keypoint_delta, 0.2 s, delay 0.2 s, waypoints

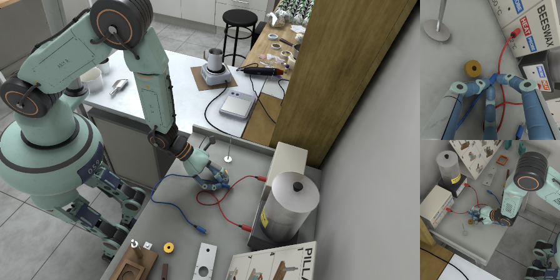R 63 728 475, 73 64 -25, 0 -36 -93, 12, tips 0 -8 145, 19 11 147, -10 7 145. Base. Camera 745, 3 74 67, 100 -4 0

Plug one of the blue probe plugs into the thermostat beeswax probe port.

R486482505501496488501505511t500504498i500500500m502496498 B500500500
